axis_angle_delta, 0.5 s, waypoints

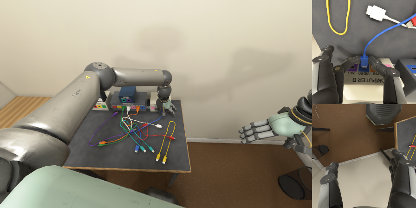R 424 -331 275, 0 0 -100, 0 100 0, 126, tips 0 -75 145, 23 74 147, 0 74 147, -23 74 147. L 636 102 54, 16 2 -99, -16 99 0, 14, tips 0 17 144, 23 -78 145, 0 -14 146, -23 -87 141. Base. Camera 132 18 701, 64 17 -75, 25 -97 0

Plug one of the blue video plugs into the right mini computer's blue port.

right position: 0.0 0.0 0.0; rotation: -0.95 0.31 -0.01 0.1; index: 0.0 0.0 0.0; middle: 0.0 0.0 0.0; ring: 0.0 0.0 0.0
left position: 0.9 0.2 -0.2; rotation: -0.98 0.22 -0.02 0.7; gripper: 0.0; thumb: 0.0 -1.8 -0.8; index: 0.0 0.0 0.0; middle: 0.0 2.5 -1.3; ring: 0.0 0.0 0.0
base: 0.0 0.0 0.0
